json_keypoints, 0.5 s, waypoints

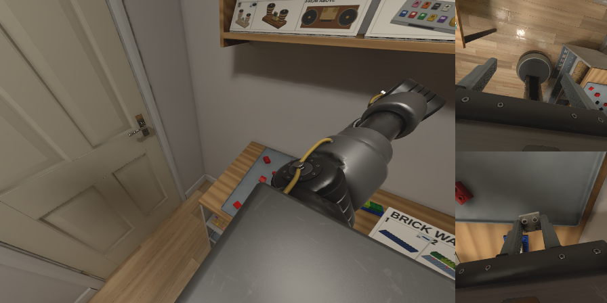R -34 -795 69, 0 0 -100, 30 -95 0, 31. L 586 187 483, 0 0 -100, 0 -100 0, 110. Base. Head -54 41. Camera 100 -67 692, 44 -61 -66, -81 -58 0
{"right": {"points": [-33.6, -795.4, 189.2, -41.5, -771.2, 69.3, -26.3, -819.6, 69.2]}, "left": {"points": [586.5, 187.1, 603.0, 586.4, 121.8, 483.1, 586.3, 251.8, 482.9]}, "base": [0.0, 0.0, 0.000], "head": [-0.950, 0.721]}

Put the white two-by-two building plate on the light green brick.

{"right": {"points": [-37.4, -797.1, 188.5, -40.4, -787.5, 68.5, -34.4, -806.6, 68.5]}, "left": {"points": [586.0, 183.9, 603.5, 585.9, 118.8, 483.5, 585.8, 248.8, 483.4]}, "base": [0.0, 0.0, -0.196], "head": [-0.948, 0.721]}
